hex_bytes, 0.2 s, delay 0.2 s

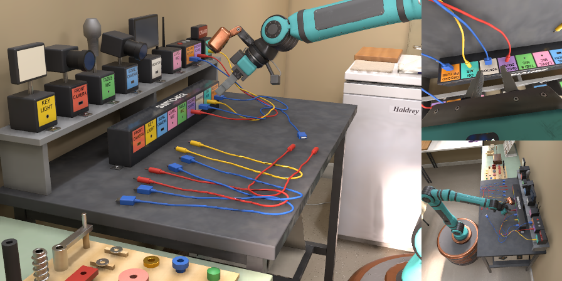R 34 358 1513, -68 72 15, -22 0 -98, 38. Camera 463, 0 32 95, 100 -1 0

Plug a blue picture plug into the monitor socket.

8EE8DB7465E57F75D3A82
